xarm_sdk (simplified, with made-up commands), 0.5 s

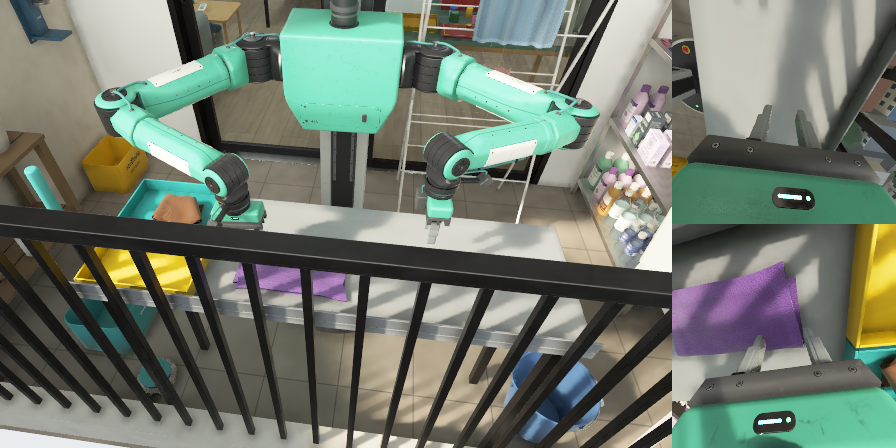R 579 -178 60, 2 9 -100, -3 -100 -9, 56. L 561 244 132, 0 0 -100, 100 1 0, 35. Base. Camera 1257 91 829, -71 -6 -71, -10 100 1
right.set_servo_cartesian([578.9, -178.5, 59.7, -174.6, -0.7, -1.8])
right.set_gripper_position(435)
left.set_servo_cartesian([561.1, 244.1, 131.9, 180.0, -0.3, 90.7])
left.set_gripper_position(272)
base.move(0.0, 0.0, 0.0)

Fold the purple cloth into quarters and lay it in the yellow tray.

right.set_servo_cartesian([604.0, -178.3, 26.7, -174.5, 0.0, -1.8])
left.set_servo_cartesian([561.1, 244.0, 132.0, 180.0, -0.3, 90.7])
base.move(0.0, -0.1, 0.0)
